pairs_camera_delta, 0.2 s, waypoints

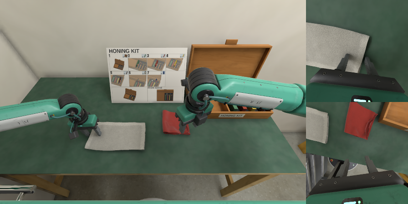R 134 92 535, 1 66 75, 90 -33 27, 50. L -288 152 689, 12 66 74, -99 6 10, 51. Base. Head 0 48. Camera 1435, 0 -66 -75

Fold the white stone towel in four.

R: position x=+0 y=+0 z=+0 | L: position x=+0 y=+2 z=+2 | base forward=+0 left=+0 turn_left=+0.0
